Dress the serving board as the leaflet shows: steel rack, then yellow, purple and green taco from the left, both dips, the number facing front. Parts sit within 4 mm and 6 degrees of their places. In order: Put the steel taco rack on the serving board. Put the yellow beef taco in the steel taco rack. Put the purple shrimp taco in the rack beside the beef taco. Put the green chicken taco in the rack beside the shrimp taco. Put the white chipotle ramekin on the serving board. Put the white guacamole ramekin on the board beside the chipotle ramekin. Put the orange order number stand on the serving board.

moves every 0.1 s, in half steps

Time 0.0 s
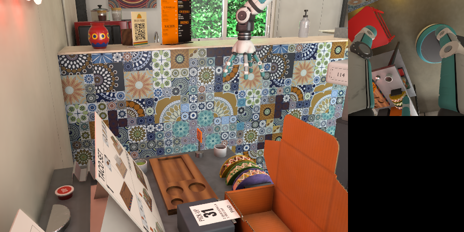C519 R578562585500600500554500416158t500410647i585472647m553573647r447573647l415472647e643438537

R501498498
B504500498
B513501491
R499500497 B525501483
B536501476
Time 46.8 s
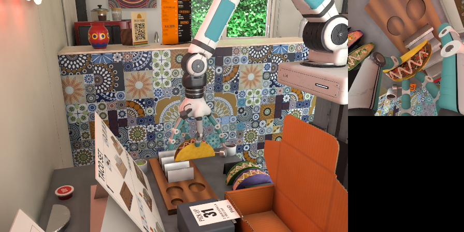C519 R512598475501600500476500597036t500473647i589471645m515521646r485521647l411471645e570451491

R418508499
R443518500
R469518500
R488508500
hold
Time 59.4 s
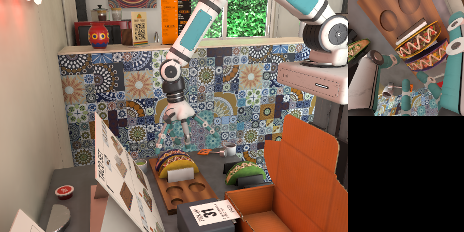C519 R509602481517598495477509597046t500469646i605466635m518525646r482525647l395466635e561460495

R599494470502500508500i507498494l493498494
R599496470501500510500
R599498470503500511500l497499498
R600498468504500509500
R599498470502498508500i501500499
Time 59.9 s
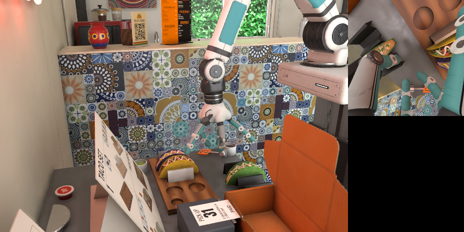C519 R535602472507600498476504597046t500469646i612464630m518525646r482525647l387463629e574448488

R597498469502498508500
R591500472502500508500
R572508479501500506500
R551514487501500503500
R525512494
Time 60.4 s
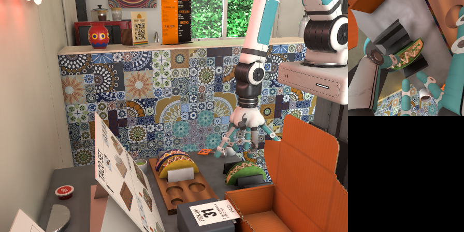C519 R555603466500600500475500597046t500469646i613464629m518525646r482525647l387463629e583444481

hold
R501498503
hold
hold
hold
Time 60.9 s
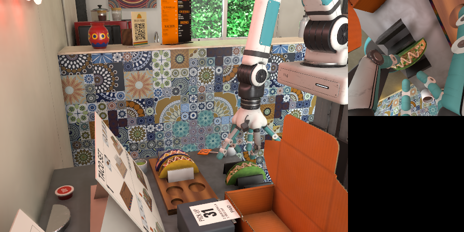C519 R557604465500600500475500597046t500469646i613464629m518525646r482525647l387463629e583444480

R502526504499500502500
R501552506
R501554506
R500540504
R502522504
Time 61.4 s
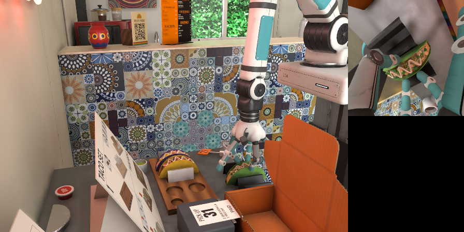C519 R557615466500600500475500597046t500469646i613464629m518525646r482525647l387463629e575452476

hold
hold
Rt500501500m499499500r501498500
Rt500505500m497496500r503495500
Rt500508500m495493500r505493500
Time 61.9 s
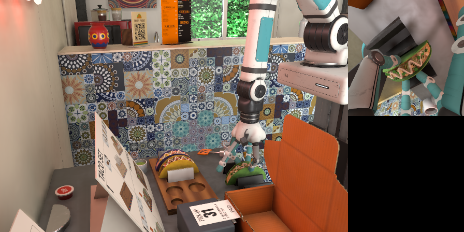C519 R557616466500600500475500597041t500472647i613464629m517523647r484523647l387463629e574453476

Rt500510500m494491500r505494500
Rt500502499m500499499r502498498
Rt500504497i497501503m499497497r503495497l503501502
Rt500506496i494502505m498495496r503494496l506502505
Ri494502505m498496497r502495497l506502505
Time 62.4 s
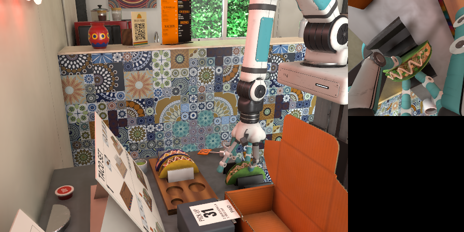C519 R557616466500600500475500597037t500473647i609465632m515521646r485521647l391465633e574453476

Rt500508496i494502505m497495498r503493497l506502505
Rt500508497i494502505l506502505
Ri494502504l506502504
R501496503i494502504l506502504
R501484503i493502504l506502504
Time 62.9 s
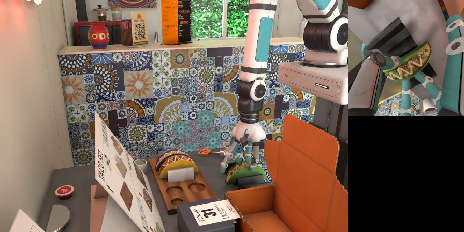C519 R557615466500600500475500597036t500473647i600468639m515521646r485521646l400468639e574453476

R501472503i493502504r502494498l507502504
R501460503i493502504l507502504
R496452507i495502503l507502504
R466444524i495501503l505502503
R437440541
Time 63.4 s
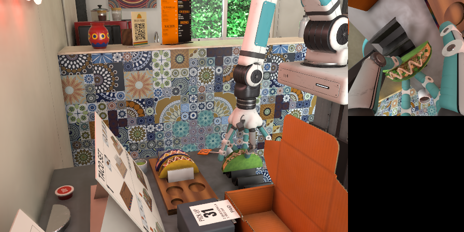C519 R552603469500600499475500597036t500473647i591470644m515522646r485521647l410471645e581445482

R418444553
R413450557498500499500
R411456556
R411460556i499501500m499494499l501500500
R409466556499500502500
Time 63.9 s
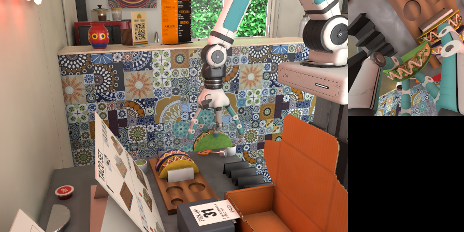C519 R528591483500600498475502597036t500473647i589471645m515521647r485521647l411471645e581442495

R406476557497500501500
R404492556
R402506552
R405524547499500502500
R413538542497500501500
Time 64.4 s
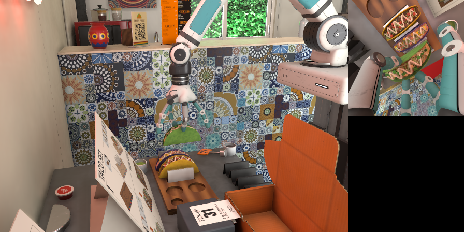C519 R502593496501600496475504597036t500473647i589471645m515521647r485521647l411471645e569451502

R436548531
R462550519
R487532506
hold
hold
